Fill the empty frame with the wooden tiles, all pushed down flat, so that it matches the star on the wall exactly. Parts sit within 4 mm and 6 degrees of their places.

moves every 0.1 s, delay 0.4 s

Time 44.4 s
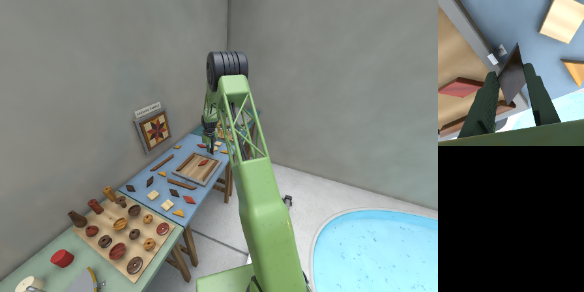C535 R480666465500600500571500570034e502517388 E488536

R482506484499516500500
R486506489499513500500
R492505493500508500500
R496503496500504500500
hold
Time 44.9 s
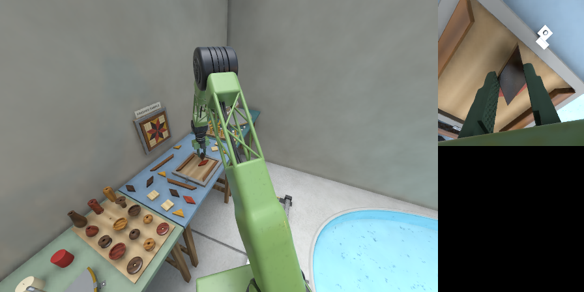C535 R466668452500600500590500543034e493516383 E488536

R500500500
hold
hold
R500501500
R500502500
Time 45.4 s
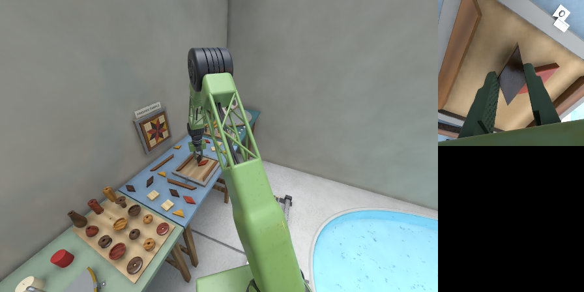C535 R463670450500600500594500533034e491516383 E488536

R500503500
R500504500
R500505500
R500506500
R500506500
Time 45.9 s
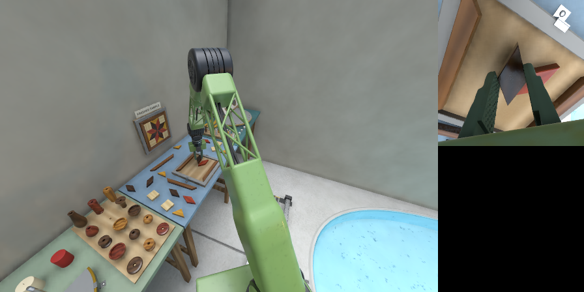C535 R462670450500600500594500533034e491517383 E488536

R500506500
R500506500
R500505500
R500505500
hold
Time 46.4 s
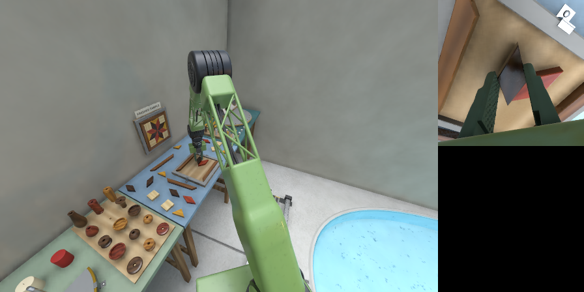C535 R462673450500600500594500534034e490518385 E488536

hold
R500501500500500500510
R500501500500500500504
hold
hold
